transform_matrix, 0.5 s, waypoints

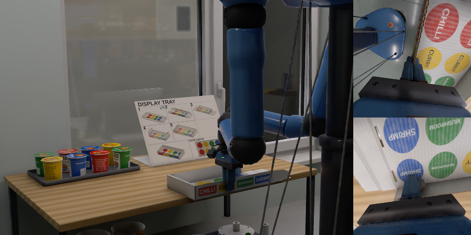R 459 -72 845, 0 0 -100, 1 100 0, 0. L 316 83 844, 0 0 -100, 100 0 0, 6. Base. Camera -1017 1155 1357, 83 -54 -16, -54 -84 -2
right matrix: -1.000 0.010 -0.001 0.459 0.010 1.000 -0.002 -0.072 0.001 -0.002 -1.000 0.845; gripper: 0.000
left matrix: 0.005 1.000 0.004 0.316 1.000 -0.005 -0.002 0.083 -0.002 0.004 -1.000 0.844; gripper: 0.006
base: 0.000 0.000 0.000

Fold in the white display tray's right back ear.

right matrix: -1.000 0.010 0.000 0.461 0.010 1.000 0.001 -0.071 0.000 0.001 -1.000 0.846
left matrix: 0.008 1.000 0.001 0.316 1.000 -0.008 -0.003 0.083 -0.003 0.002 -1.000 0.844; gripper: 0.000
